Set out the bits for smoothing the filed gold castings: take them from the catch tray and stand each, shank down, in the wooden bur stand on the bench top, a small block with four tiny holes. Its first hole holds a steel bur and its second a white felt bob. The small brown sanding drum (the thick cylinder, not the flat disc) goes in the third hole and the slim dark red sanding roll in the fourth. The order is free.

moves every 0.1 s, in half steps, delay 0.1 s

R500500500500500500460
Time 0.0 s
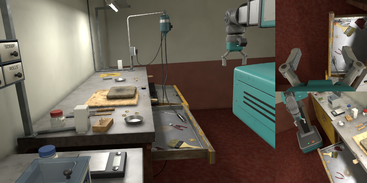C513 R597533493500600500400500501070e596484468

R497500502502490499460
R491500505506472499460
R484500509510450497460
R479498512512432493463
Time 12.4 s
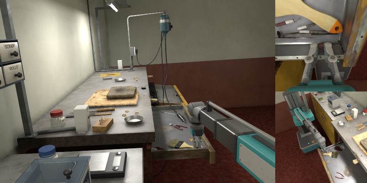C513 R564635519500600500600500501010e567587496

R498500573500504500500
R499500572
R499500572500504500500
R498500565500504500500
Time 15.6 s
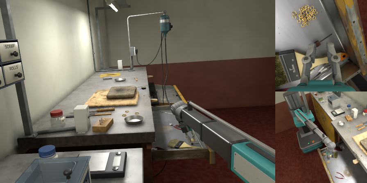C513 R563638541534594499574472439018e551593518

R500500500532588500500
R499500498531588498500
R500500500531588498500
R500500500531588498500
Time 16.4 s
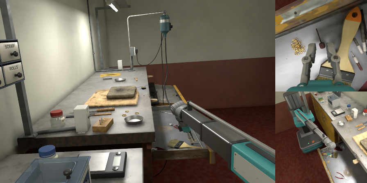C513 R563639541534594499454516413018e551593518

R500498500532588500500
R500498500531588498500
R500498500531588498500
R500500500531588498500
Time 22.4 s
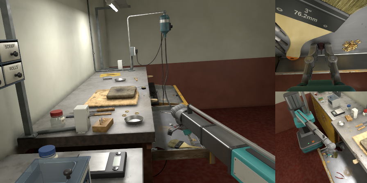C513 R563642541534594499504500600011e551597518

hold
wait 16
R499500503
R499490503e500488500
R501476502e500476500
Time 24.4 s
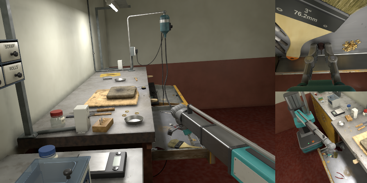C513 R563642541534594499504500600011e551596518

R502462499e500464500
R500452500e498458501
R500444500e494456501
R500440500e494456501
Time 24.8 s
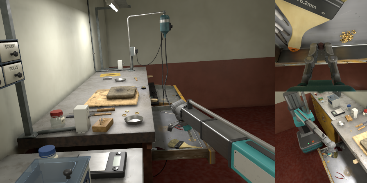C513 R563634541534594499504500600011e551587518

R500444500e497456502
R500444500e498456501
R500446500e498458501
R500444500e498458501
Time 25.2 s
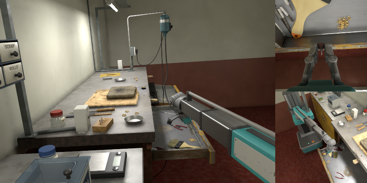C513 R563624541535594499504500600011e551577518

R500446500499500503500e498456501
R500446500e498456501
R500444500e498458501
R500444500e499458498
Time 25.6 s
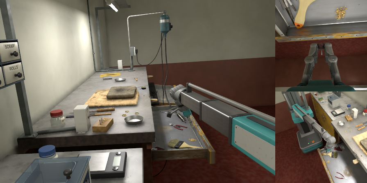C513 R563614541535594499504500600011e550567518

R500446500e500458500
R500450500e502458499
R500458500e506456499
R500472500e503470498
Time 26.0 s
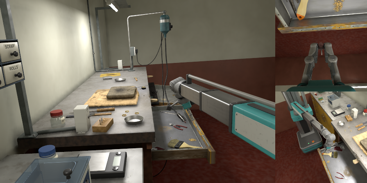C513 R563604541535594499504500600011e551557518

hold
R500500500
hold
hold
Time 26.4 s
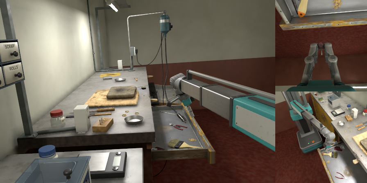C513 R563602542534594499504500600011e551556518

R507508480498508522500
R510516465498516540500
R499514462497518548500
R478508469496516550500
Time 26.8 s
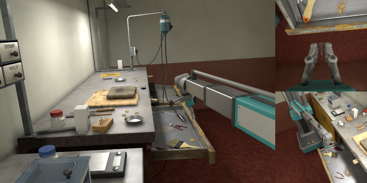C513 R564604537515599496511503599011e562556514

R466498473496516550500
R457490476495516549500
R450482480495516549500
R446474482495514549500
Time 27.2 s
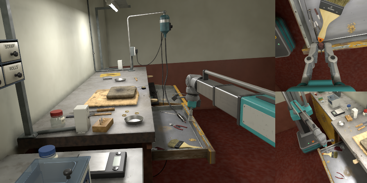C513 R556603531477597493521512597011e570556509

R443466481495512549500
R441460481494512550500
R439452482492512551500
R437446483492510551500
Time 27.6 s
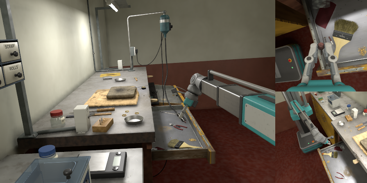C513 R543596527443582493523525594011e573556505

R437438483491508549500
R438434480489508550500
R434430477489506550500
R432426474488504548500
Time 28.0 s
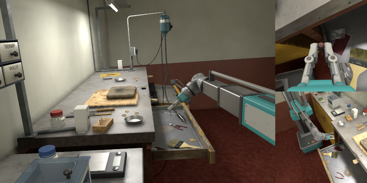C513 R529582523416554493518539590011e572556501

R427428468486500545500
R420436460488496539500
R412462454492492523500
R405486446498486508500
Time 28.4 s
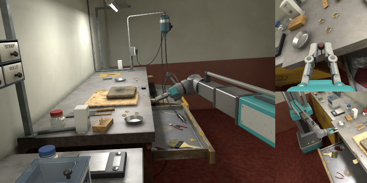C513 R512568515404526488503551586011e561556496

R399496444499484503500
R400498449501484502500
R399500452500482500500
R399500452500482500500
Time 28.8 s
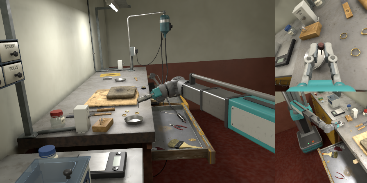C513 R490567503406524477492551586011e541556491

R398500454500484500500
R399500456500484500500
R397500457500482500500
R405500462500484500500
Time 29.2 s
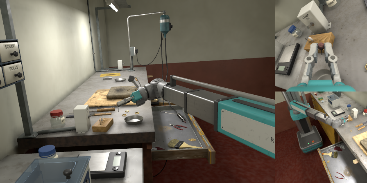C513 R468568493410525465481551584011e519556488

R441500476
R482500492
hold
hold
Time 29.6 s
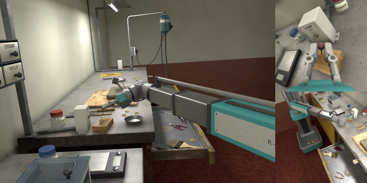C513 R457568489412525460477551583011e511556486

hold
hold
R498508497502500496500
R497516490504500491500
R496520489506502490500
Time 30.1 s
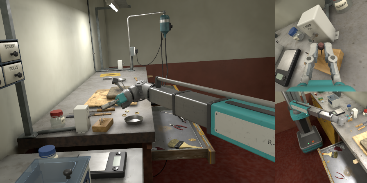C513 R457569488413528460479551584011e511556485

R496518489506502490500
R498512492
R501504497501500497500
hold
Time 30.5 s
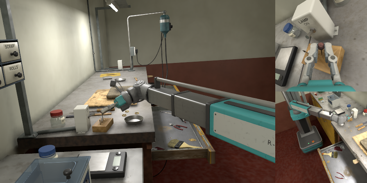C513 R457572486414533462482549585011e510556483

R500500500
hold
R503504498499500498500
R504506495501500497500
R502504496501500497500
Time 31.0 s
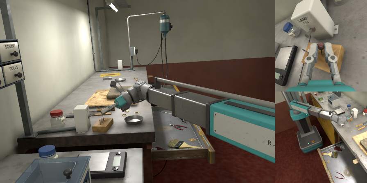C513 R457573486414534462482550585011e510556483

R500502496501500497500
R499502498
hold
hold
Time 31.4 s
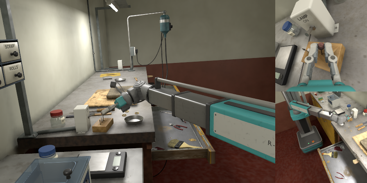C513 R457573486414535462483550585011e510556482

R500500500
R501498502500500500500
hold
R500500500502500499500
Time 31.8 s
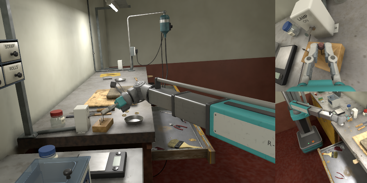C513 R457573486414535462483550585011e510556483

hold
R499500498
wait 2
R500500500
R500502500
R500500500507496501500
R501500497515494505500
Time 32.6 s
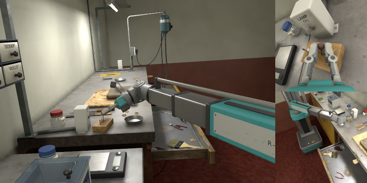C513 R457573486414535462482549586011e510556483

R502500495519492510500
R502500495524490514500
R503500494528488512500
R502500492528488512500
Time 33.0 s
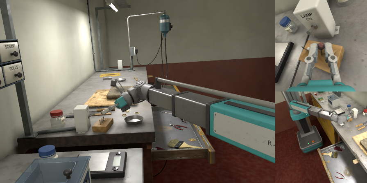C513 R457573485414534462473533591011e511556481

R502500492528488512500
R502502492529488511500
R504502491529488511500
R502504492527490510500
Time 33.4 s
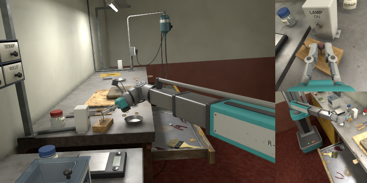C513 R458572483414534462463511592011e512556480

R502504495516494505500
R499504498507498501500
hold
hold
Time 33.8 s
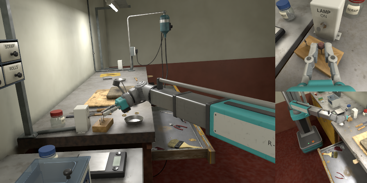C513 R459572482414534462460500591011e512556479

R500498500500500500500
R500496500497500502500
R499496503487504498500
R497498506479508491500
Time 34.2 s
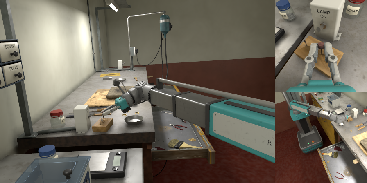C513 R459572482414533462460502592010e512556479

R496498509475510489500
R496498509475510489500
R495500507475510489500
R495500507477510488500
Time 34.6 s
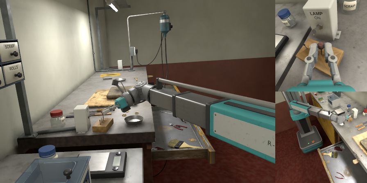C513 R458572484413533462468522592010e511556481

R497500506477510488500
R498500508475510489500
R498502508475508489500
R497502506477508488500
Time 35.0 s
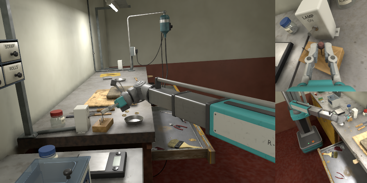C513 R457572486414534462477541588010e510556482

R498502504486506492500
hold
hold
R502502496
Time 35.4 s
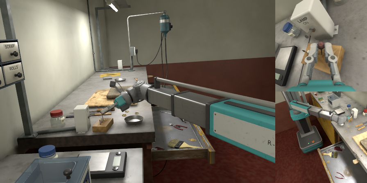C513 R456572486414534462482550585010e510556483

R504506495502500499500
R503506494502500496500
R501504497
R499500498
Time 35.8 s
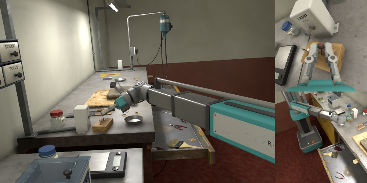C513 R457573485415536463483549586010e510555482

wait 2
R500500500
R501500502
R500500500
hold
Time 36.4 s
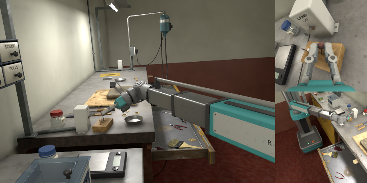C513 R457573485415537463483549586010e510556482

R499502498
hold
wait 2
R500502500
R500502500502500499500
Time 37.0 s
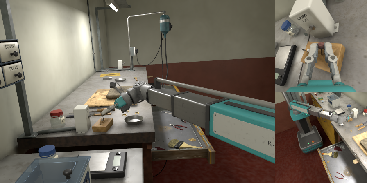C513 R457574485415536463483549586010e510556482

R500502500508498502500
R499500498515494505500
R500500496521492509500
R502498495525490511500
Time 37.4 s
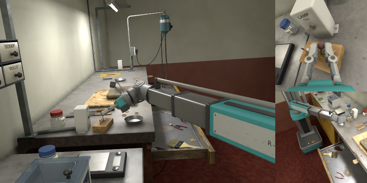C513 R457573485414536463478540589011e510556481

R503498494528488512500
R503500494528488512500
R505500493529488511500
R504502491529488511500
